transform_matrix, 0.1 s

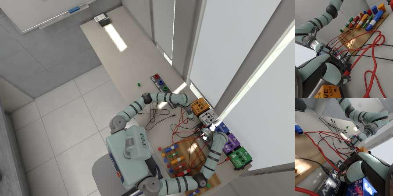R 622 -114 98, 0 1 -100, -1 100 1, 10, tips 13 28 105, 18 51 106, 3 51 106. L 608 47 97, 13 -1 -99, 5 100 0, 8, tips 12 -28 104, 18 -48 105, 3 -48 105. Base. Camera 186 -268 1509, 15 40 -90, 86 -50 -8
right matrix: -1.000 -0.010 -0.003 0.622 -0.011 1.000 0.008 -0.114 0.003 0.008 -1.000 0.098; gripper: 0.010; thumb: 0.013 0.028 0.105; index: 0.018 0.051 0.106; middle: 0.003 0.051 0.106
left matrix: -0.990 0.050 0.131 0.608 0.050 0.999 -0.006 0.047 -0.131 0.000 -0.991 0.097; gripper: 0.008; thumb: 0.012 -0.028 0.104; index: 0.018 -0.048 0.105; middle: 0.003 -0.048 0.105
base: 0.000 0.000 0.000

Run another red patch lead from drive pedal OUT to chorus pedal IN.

right matrix: -1.000 -0.010 -0.005 0.622 -0.010 1.000 0.009 -0.114 0.005 0.009 -1.000 0.098; gripper: 0.001; thumb: 0.013 0.032 0.105; index: 0.018 0.045 0.106; middle: 0.003 0.048 0.105
left matrix: -0.990 0.050 0.131 0.608 0.050 0.999 -0.006 0.046 -0.131 0.000 -0.991 0.098; gripper: 0.000; thumb: 0.013 -0.044 0.098; index: 0.017 -0.039 0.101; middle: 0.004 -0.041 0.102
